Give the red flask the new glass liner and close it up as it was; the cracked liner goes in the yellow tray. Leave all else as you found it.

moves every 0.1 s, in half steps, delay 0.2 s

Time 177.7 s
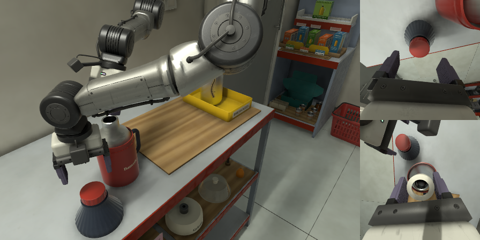C533 R448583388476588459414500551056e471540488 L444603352500600500593500537086e521529355

hold
hold
hold
L500500502
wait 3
R502506500 L502514498
R502514500 L502534496
R502522500 L502556496
R502524500500498500500 L500568496
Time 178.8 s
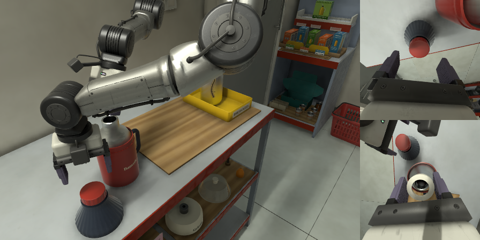C533 R449584388476588459414500551056e472540487 L445606352500600500593500537086e520530356

R502522502 L500564496
R500518500 L500556498
R500514500 L500546498
R500512500 L500536500
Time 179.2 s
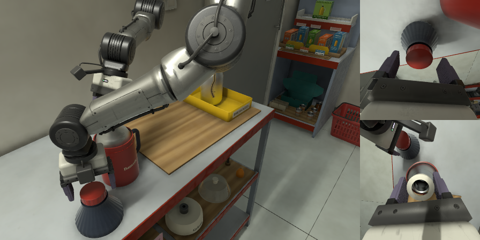C533 R449589388476588459413500550056e472540487 L445619351500600500593500537086e513530362

R500512500 L500526500
R500512500 L500518500
R500508500 L500508500
R500504500
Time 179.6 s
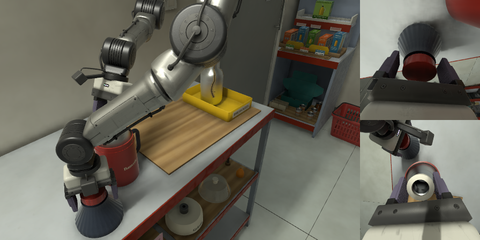C533 R449591388476588459413500550056e472540487 L445626351500600500593500537086e508530365

R500502500
hold
hold
R500500500500500500520 L500500500500500500467
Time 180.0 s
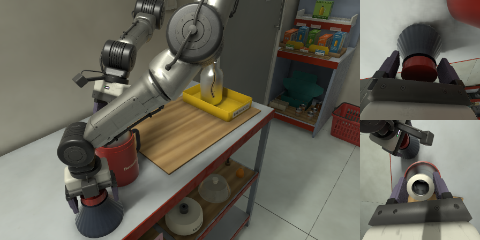C533 R449592388476588459413500550056e472540487 L445627351500600500593500537086e508530365

hold
hold
hold
hold
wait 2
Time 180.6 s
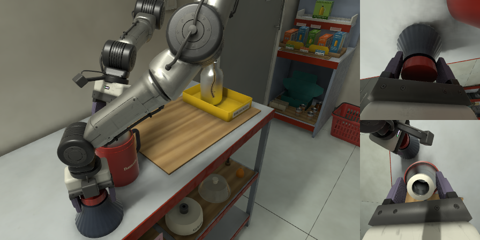C533 R449592388476588459413500550076e472540487 L445627351500600500593500537066e508530365

hold
R500498502
R504488508 L500494500
R510474518 L500484500
R523460536 L500470500
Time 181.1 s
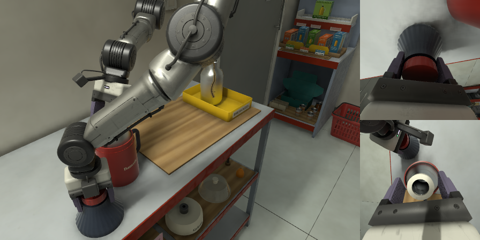C533 R449591388476588459413500550076e473540488 L445626351500600500593500537066e508530365

R533456553498502502474 L500454498500498500500
R545472573 L500432500500494500500
R551492583496502502500e531512590 L500414500500492500500
R553514583494504504500e535508591 L500402500500492498500
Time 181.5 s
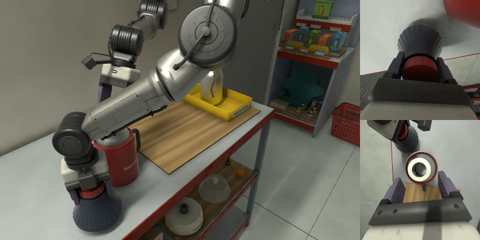C533 R456583399475588459414500551072e477543500 L444616351500600500592500539066e516530360

R549536577494504504500 L500396500500492498500
R541560557494504504500 L500392500500492500500
R529576538492504504500 L500392500502490500500
R516576518494504504500 L498392498502490500500
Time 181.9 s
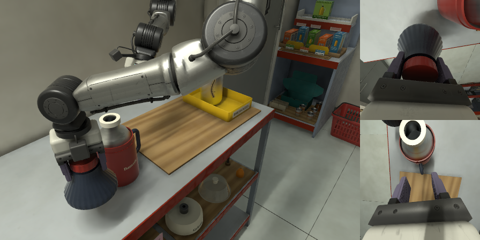C533 R467593416471585455416500554050e485544517 L445591351500600499589500545066e524528351

R506562508496504504500 L498396498500492500500
R502536500 L498414498500492500500
R500516500498500500500 L500436500
L498464500
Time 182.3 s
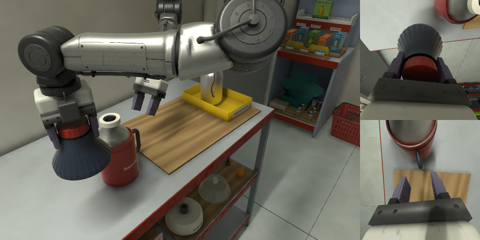C533 R468604418469583453417500555050e489544518 L445571351500600500586500550066e526524346

L498484500500498500500
hold
hold
hold
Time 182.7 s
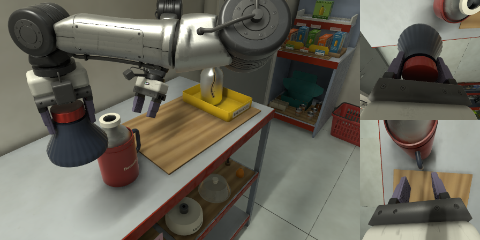C533 R468604418469582453416500555050e489544518 L445568351500600500586500551066e526523345

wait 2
R496510494500500500495 L502498516500496500500
R492522488 L505496536500492500500e500506506
R486536480 L509496564500486498500e500508508
R482550474500498500500 L513494586500480500500e500518524
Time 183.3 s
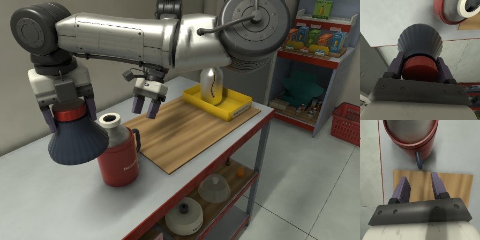C533 R467606417469582453416500555050e489544516 L445567355500600500584500554066e526524345

R480554472 L516492602502476500500
R482550476502498500500 L516494606502474500500
R484542478 L514502600500476500500
R488532480500500500460 L513512590500480500500
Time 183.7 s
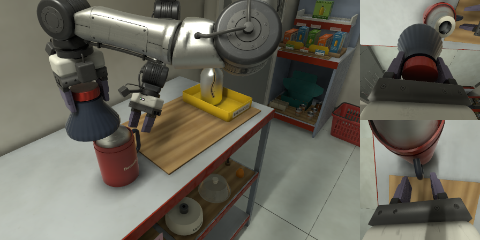C533 R463618410469583453416500554045e487545507 L448566378500600500572500569066e526530353

R494520488500500500460 L511530566500484498500
R496512494500500500464 L507546542502490500500
L502558518502496500500
R500502498 L502562506
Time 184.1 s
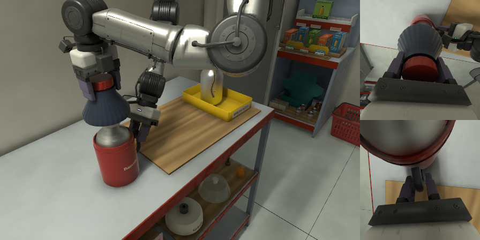C533 R461623408469583453416500554014e486544501 L450574391500600501565499576066e527535363

L500560500
L500552500
L500540498
L500528498
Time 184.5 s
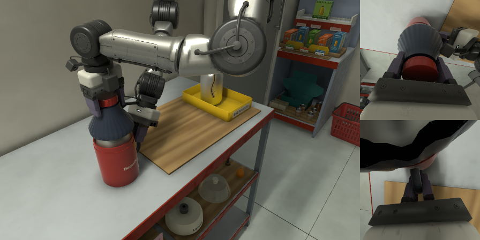C533 R461623408469583453416500554014e486544500 L450586391501600501565499576066e528537366

L500520500
L500514500
L502512500500500500500
L502514500
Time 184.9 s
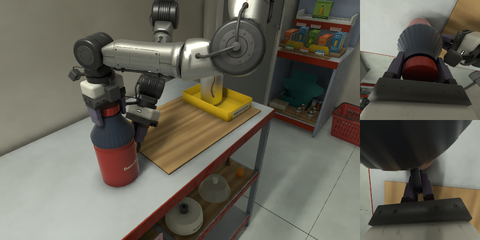C533 R461623408469583453416500554014e486544500 L450589391500600500565500576066e528537367

L502512498
hold
hold
hold
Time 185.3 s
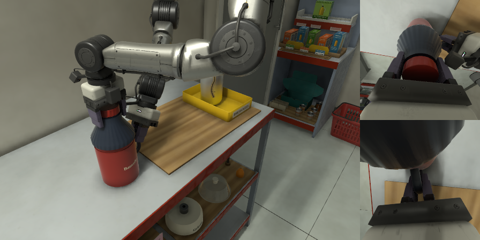C533 R461623408470583453416500554014e486544500 L450591390500600500565500576066e528537367

L502502498
L502502496
L502502496
L502504498
hold
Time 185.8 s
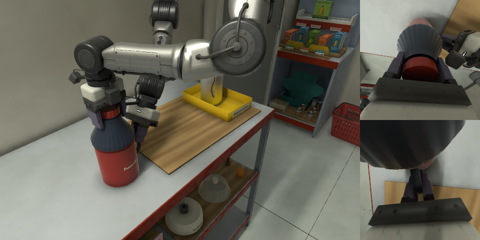C533 R461623408470583453416500554014e485544500 L450591390500600501565499576066e528537367

hold
L502504498498516500500
L502502498498534500500
L502502500498552500500
L502502500498570500500
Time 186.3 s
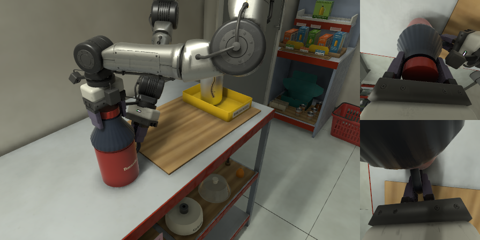C533 R461623408470583453416500554014e485544500 L450591390500600501571499571066e528536365

L502502498500590500500
L502502498500604502500
L502502500500610502500
L500502500500612502500
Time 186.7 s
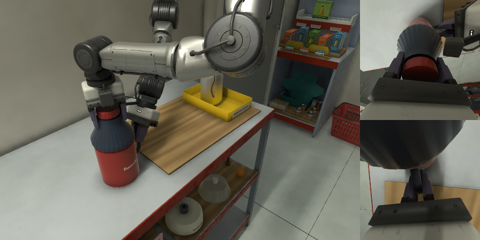C533 R461623408470583453416500554014e485544500 L450591390501600501598499522066e524531357

L500504500500610500500
L500502500500610502500
L502502500500612502500
L502502500502612502500
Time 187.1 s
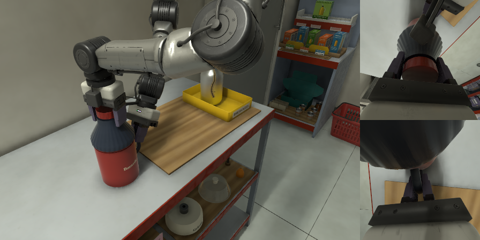C533 R461623408470583453416500554014e485544500 L450591390501600500576499435066e518525349

L502504500502610500500
R500500500498500500500 L502504500502610500500
L502504500502610500500e470466476
L502502500502612500500
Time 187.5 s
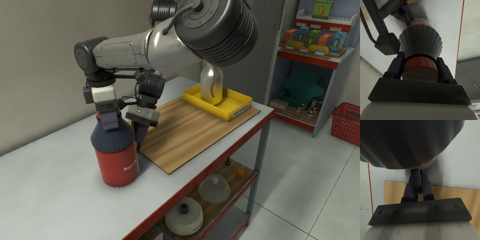C533 R461623408470583453416500554014e485544500 L450591390501600499513499401066e512518344

L502502500502612500500
L502504500502610500500
L502504500502610498500
L502504500502612498500
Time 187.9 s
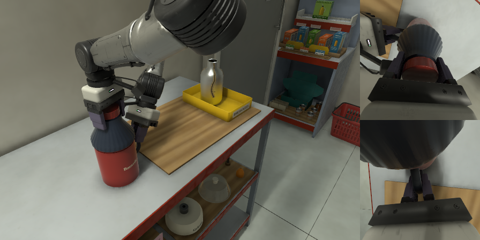C533 R461623408470583453416500554014e485544500 L450591390500600500436499423066e505511340

L502504500502612498500
L502504500500610498500
L502504500500610498500
L502504498500610498500e464466499
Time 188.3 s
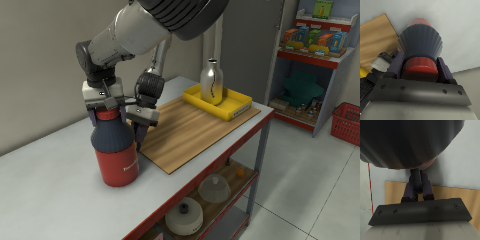C533 R461623408470583453416500554014e485544500 L450592390500600500400500506066e499505338

L502504498500612498500
L502504498500612500500
L502504500498610500500
L502504500498610500500
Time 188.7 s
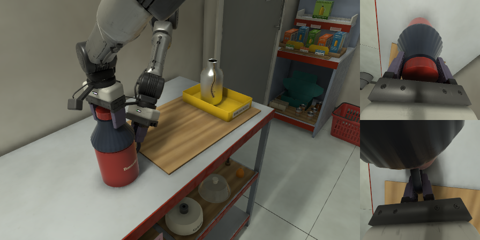C533 R461623408470583453416500554014e485544500 L450592390500600501429499571066e492498338

L502504500500612500500
L502504500500612500500
L502504500500612500500e460466517
L502504500500608500500
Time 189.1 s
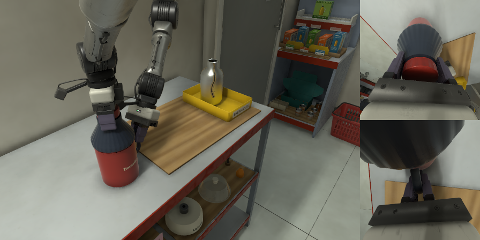C533 R461623408470583453416500554014e485544500 L450592390501600501504499600066e484491339

L502504500500588500500
L502504500500562500512
L502504500500532500500
hold
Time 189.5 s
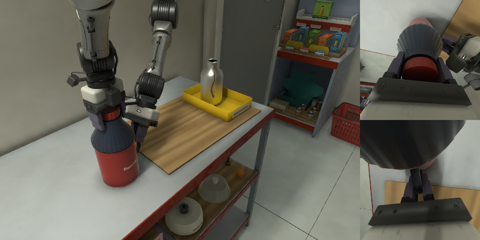C533 R461623408470583453416500554014e485544500 L450592390501600500571499570066e478485343

L502504500500502500500
hold
hold
L500498504500496500500
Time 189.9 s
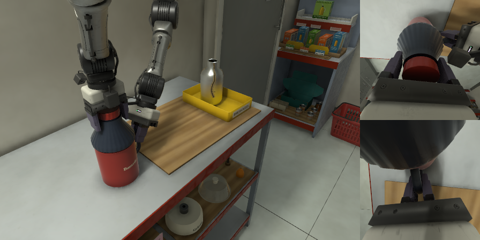C533 R461623408470583453416500554014e485544500 L451593390501600500575499566078e477485343

L500498502500478500500
L500500500500454500500
L500502500500426500500
L500500500500406500500
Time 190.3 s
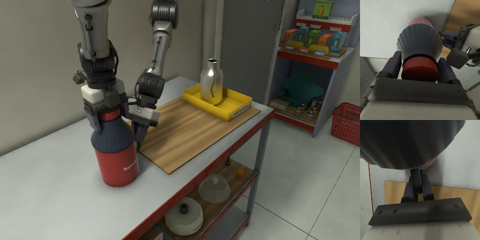C533 R461623408470583453416500554014e485544500 L450592390501600500567499574078e479486342

L500500500500396500500
L500500500500394500500
L500500500498394500500
L500500500498394500500
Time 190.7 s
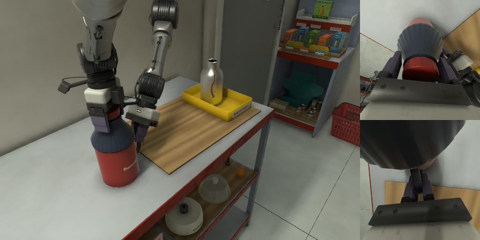C533 R461623408470583453416500554014e485544500 L450592390501600500503500600078e486493339

L500500500500394500500
L500502500500394500500
L500502500500396500500
L500500500500394500500e526526500
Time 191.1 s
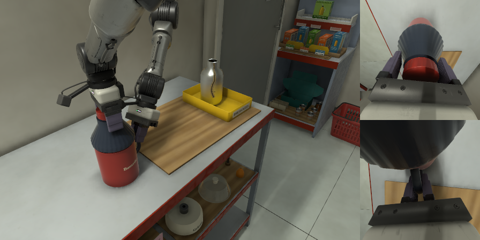C533 R461623408470583453416500554014e485544500 L451592390501600500431500572078e494500338

L500500500498394500500
L500500502498396500500
L502500502500394500500
L500500500500394502500
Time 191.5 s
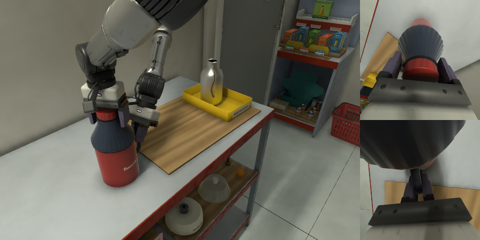C533 R461623408470583453416500554014e485544500 L450592390501600500400501502078e499506339

L500500500500394500500
L500500500500394500500
L500502500498394500500
L500502500498396500500
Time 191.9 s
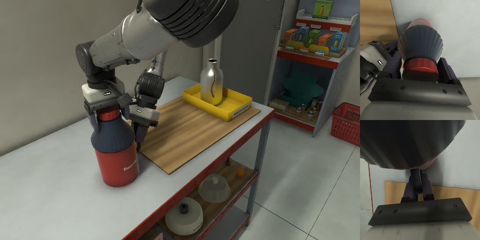C533 R461623408470583453416500554014e485544500 L451592390501600501436501423078e506513341

L498500500500396500500
L500500500500394500500
L500500500500394500500e524526518
L500500500498394500500
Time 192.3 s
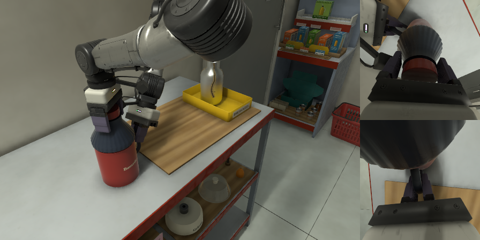C533 R461623408470583453416500554014e485544500 L450592390500600501500501400078e513519344

L500500500498394500500
L502502502500394500500
L500500502500394500500
L500500500500396500500
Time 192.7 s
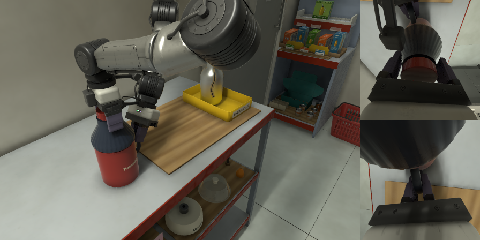C533 R461623408470583453416500554014e485544500 L451592390500600500571500430078e518525350

L500500500500396500500
L500500500498394500500
L500500500498394500500
L500500500500398500500
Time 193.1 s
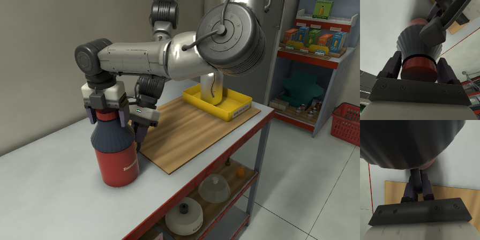C533 R461623408470583453416500554014e485544500 L451592390500600500599500511078e524532357

L500500500500416500500
L500500500500440500500
L500500500500468500500
hold
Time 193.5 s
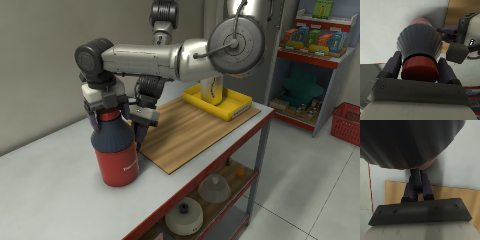C533 R461623408470583453416500554014e485544500 L451592390500600501574500568078e528537366

L498500500
L498500500498502500475
hold
L500500500500500500500
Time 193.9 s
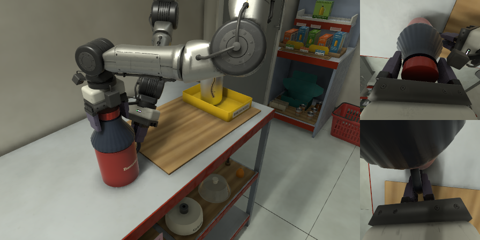C533 R461623408470583453416500554014e485544500 L451592390500600500570500571078e528537366

hold
hold
hold
hold
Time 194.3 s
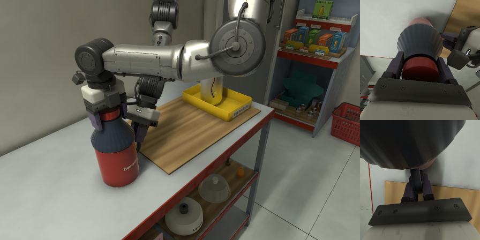C533 R461623408470583453416500554014e485544500 L450592390500600500571500571066e528537366

hold
L500502500500522500500
L500502500500548500500
L500502500500576500500
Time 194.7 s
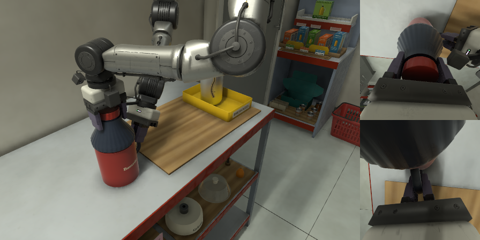C533 R461623408470583453416500554014e485544500 L450592390500600500575500567066e528536366

L500502502500596500500
L502502502500606500500
L502502502500606500500
L502502502500606500500
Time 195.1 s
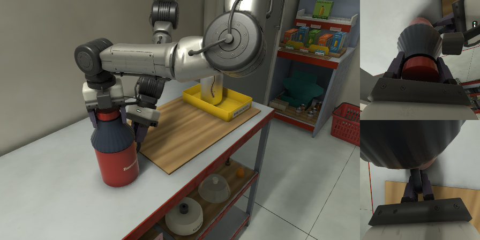C533 R461623408470583453416500554014e486544500 L450592390500600500600500497065e524531357

L502502502500608500500
L502502502500608500500e469466464
L502502502500606498500
L502502500500606498500
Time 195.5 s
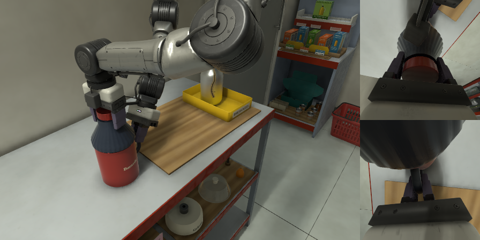C533 R461623408470583453416500554014e485544500 L450592390500600500574500433065e518525349

L504502500500606500500
L504502500500606500500
L504504500500608498500
L502504500500608498500
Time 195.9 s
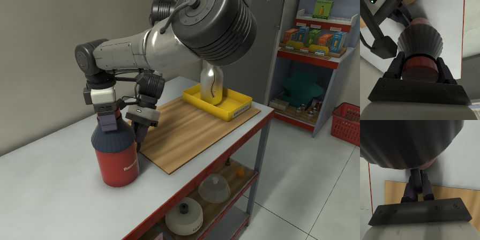C533 R461623408470583453415499553014e485544500 L450592390500600500504500400065e512518344

L504504500500606500500
L504504500500606500500
L504504498500608498500
L502504498500608498500
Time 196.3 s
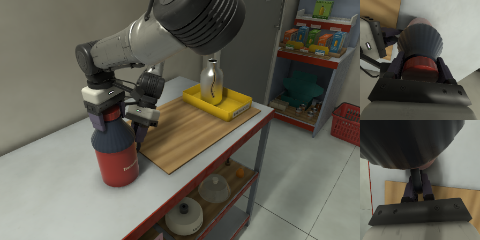C533 R461623408470583453415500553014e485544500 L450593390500600500431500427065e506512341

L504504498500606500500
L504504498500606500500e466466493
L502504498500608500500
L502504498498608498500
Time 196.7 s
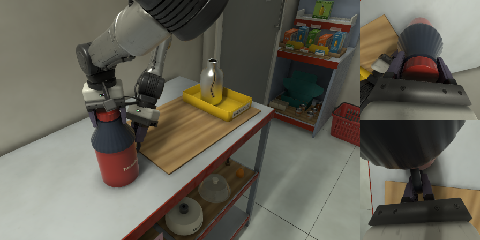C533 R461623408470583453415500553014e485544500 L450593390500600501400500499065e499505339

L502504498498606500500
L502504498500606500500
L500504498500608500500
L500504498500608500500
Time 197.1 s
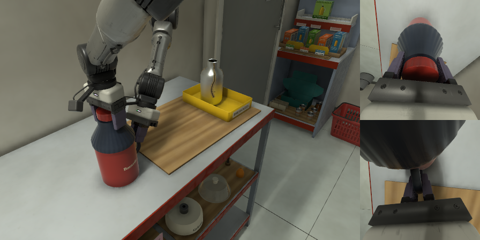C533 R461623408470583453415500553014e485544500 L450593390500600501429500571065e492499338

L500504500500606500500
L500504500500606500500
L500504500500606500500
L500504500500596500500e486488506
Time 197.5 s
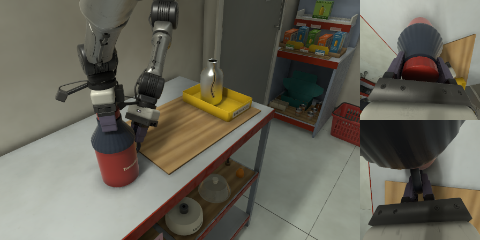C533 R461623408470583453416500554014e485544500 L451593390501600500501500600065e485492340

L500504500500584500500
L500504500502568500500
L500504500502554500500
L500504502500542500500
